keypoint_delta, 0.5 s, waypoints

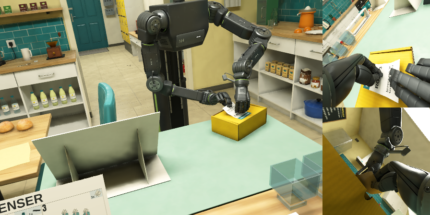R 268 525 1178, 24 37 -90, 26 -91 -31, 0, tips 12 35 105, 20 45 105, 4 45 104, -9 36 47, -18 35 43. L 300 537 1138, -4 99 15, 17 -14 97, 0, tips 12 -43 99, 20 -39 104, 3 -40 105, -11 -42 102, -23 -44 92. Base. Camera 636, -4 39 92, 99 11 0

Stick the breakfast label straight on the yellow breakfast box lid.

R500500500t501508498i499498499m500495497r500499500l500500500 L513500486498500500498500500t499506502i500497501m500499501r500500500l500500500 B500500500
